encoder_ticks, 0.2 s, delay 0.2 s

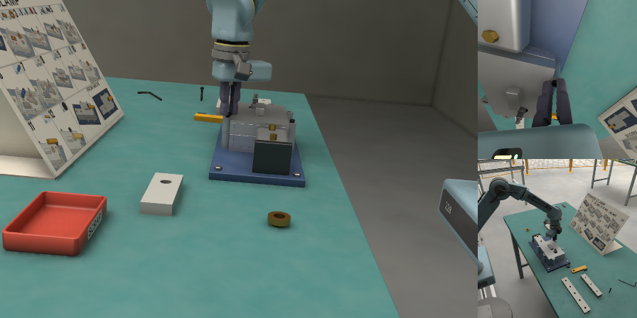R joints -1 39 -14 90 -5 61 28, 613 -81 91, 0 0 -100, 88 48 0, 7. Torso joints 506. Base. Camera 571 902 317, 1 -95 -31, -100 -4 8
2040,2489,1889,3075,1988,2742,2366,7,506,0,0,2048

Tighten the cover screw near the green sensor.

1935,2520,1711,3070,2115,2784,2868,0,506,0,0,2048
